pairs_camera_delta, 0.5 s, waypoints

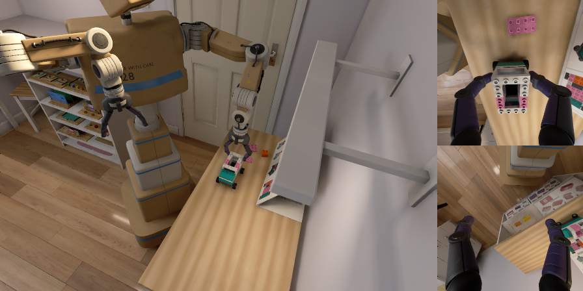R -342 -62 874, -5 72 70, 89 -29 36, 126, tips 0 -74 146, 0 74 147. L 81 47 1091, -5 72 69, 91 32 -27, 57, tips 0 38 145, 0 -35 146. Base. Camera 1660, 5 -72 -70

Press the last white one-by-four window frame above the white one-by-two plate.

R: position x=+0 y=+0 z=+0 index index_x=+0 index_y=+0 index_z=+0 | L: position x=+0 y=+1 z=+2 rotation rx=+0.1 ry=+0.0 rz=+0.1 grip=+15 thumb thumb_x=+0 thumb_y=+10 thumb_z=+0 index index_x=+0 index_y=-11 index_z=+0 | base forward=+0 left=+0 turn_left=+0.0
